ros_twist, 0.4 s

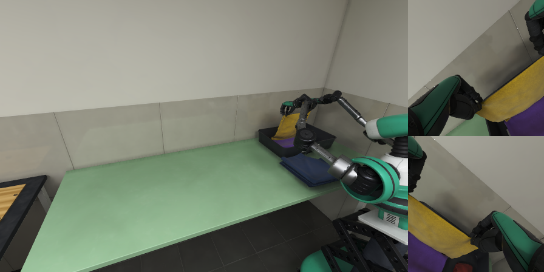R 749 -146 302, 32 3 -95, 95 6 32, 0, tips 14 41 125, 22 53 126, 4 53 126, -13 47 121, -28 49 109. L 750 57 300, 33 -2 -94, -94 6 -33, 0, tips 14 -38 124, 22 -50 126, 2 -50 125, -12 -47 122, -28 -49 110. Base. Camera -280 1081 774, 84 -31 -45, -35 -94 1

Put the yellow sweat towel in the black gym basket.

right_twist: {linear: {x: -0.044, y: 0.000, z: -0.053}, angular: {x: -0.01, y: 0.13, z: 0.00}}
right_gripper: {position: 0.000}
right_thumb: {thumb_x: 0.000, thumb_y: 0.000, thumb_z: 0.000}
right_index: {index_x: 0.000, index_y: 0.000, index_z: 0.000}
right_middle: {middle_x: 0.000, middle_y: 0.000, middle_z: 0.000}
right_ring: {ring_x: 0.000, ring_y: 0.000, ring_z: 0.000}
right_little: {little_x: 0.000, little_y: 0.000, little_z: 0.000}
left_twist: {linear: {x: -0.044, y: 0.000, z: -0.053}, angular: {x: 0.02, y: 0.14, z: 0.00}}
left_gripper: {position: 0.000}
left_thumb: {thumb_x: 0.000, thumb_y: 0.000, thumb_z: 0.000}
left_index: {index_x: 0.000, index_y: 0.000, index_z: 0.000}
left_middle: {middle_x: 0.000, middle_y: 0.000, middle_z: 0.000}
left_ring: {ring_x: 0.000, ring_y: 0.000, ring_z: 0.000}
left_little: {little_x: 0.000, little_y: 0.000, little_z: 0.000}
cmd_vel: {linear: {x: 0.000, y: 0.000}, angular: {z: 0.000}}
